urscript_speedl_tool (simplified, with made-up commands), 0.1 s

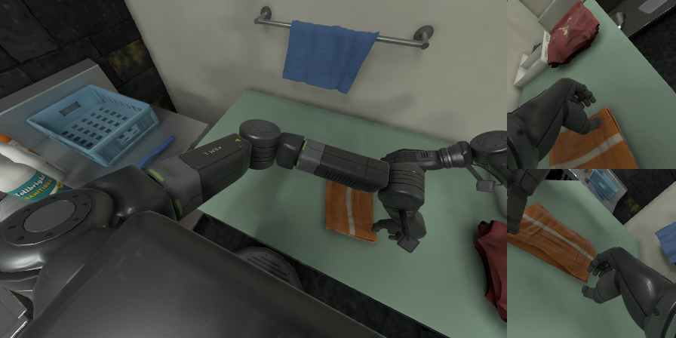R 456 508 298, -10 99 4, -92 -11 37, 31, tips 15 24 124, 21 69 125, 4 70 125, -12 71 121, -28 72 109. L 363 506 117, -9 100 3, -95 -9 31, 32, tips 15 -23 124, 21 -70 125, 4 -70 125, -12 -70 121, -28 -72 109. Base. Head 26 54. Camera 576, -2 83 55, 100 2 0

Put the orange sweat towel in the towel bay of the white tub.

right: speedl(in_tool([0.005, -0.003, -0.008, -0.06, -0.02, 0.04]), a=5)
right: rq_move(173)
right: set_thumb([0.000, 0.000, 0.000])
right: set_index([0.000, 0.000, 0.000])
right: set_middle([0.000, 0.000, 0.000])
right: set_ring([0.000, 0.000, 0.000])
right: set_little([0.000, 0.000, 0.000])
left: speedl(in_tool([-0.005, 0.011, -0.003, 0.00, 0.00, 0.00]), a=5)
left: rq_move(171)
left: set_thumb([0.000, 0.000, 0.000])
left: set_index([0.000, 0.000, 0.000])
left: set_middle([0.000, 0.000, 0.000])
left: set_ring([0.000, 0.000, 0.000])
left: set_little([0.000, 0.000, 0.000])
set_base([0.000, 0.000, 0.00])
set_head([0.00, 0.00])
